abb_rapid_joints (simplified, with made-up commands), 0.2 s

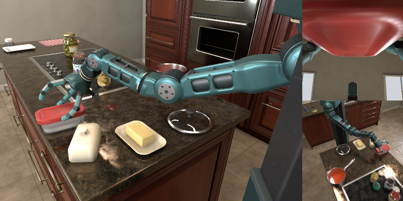R joints -73 62 46 -2 -64 -96, 207 720 92, -44 65 -62, -89 -25 37, 104, tips 0 -63 152, 55 32 152, -46 27 153. Torso joints 626. Camera -445 298 478, 88 10 -46, 12 -99 2
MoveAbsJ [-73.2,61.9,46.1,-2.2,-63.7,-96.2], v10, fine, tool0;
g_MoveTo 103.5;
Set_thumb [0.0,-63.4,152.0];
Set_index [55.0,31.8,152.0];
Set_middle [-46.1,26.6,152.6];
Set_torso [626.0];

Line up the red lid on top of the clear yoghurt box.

MoveAbsJ [-72.5,63.8,41.4,-0.5,-61.0,-98.5], v100, fine, tool0;
g_MoveTo 88.5;
Set_thumb [0.0,-56.4,153.0];
Set_index [46.1,24.8,153.0];
Set_middle [-45.1,25.6,152.6];
